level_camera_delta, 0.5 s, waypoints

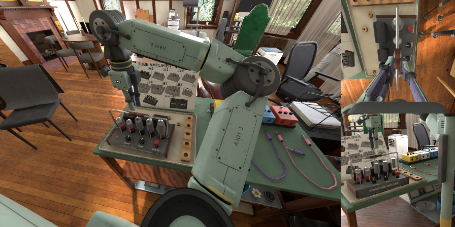R -147 286 354, 0 100 1, -23 1 -97, 19. Base. Camera 536, 0 69 72, 100 0 0

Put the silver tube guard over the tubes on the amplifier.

R512476459499500500551 B500500500
